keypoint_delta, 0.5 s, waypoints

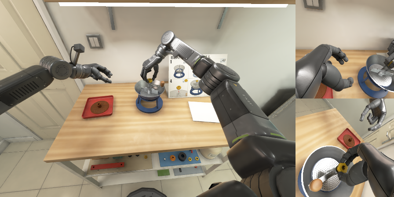R 17 352 547, -1 100 1, -94 -1 -33, 23, tips 15 29 124, 23 66 125, 6 67 125, -10 43 56, -22 41 51. L -198 309 491, 69 71 18, 25 0 -97, 44, tips 15 -17 124, 24 -76 125, 7 -76 125, -10 -40 66, -22 -39 60. Base. Head -20 41. Camera 553, 1 68 73, 100 -1 0

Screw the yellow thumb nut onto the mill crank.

R500501500486500495514501505t503519494i499491498m500491497r500499500l500500500 L500500500499499504501500495t500500500i500500500m500500500r500500500l500500500 B499500500
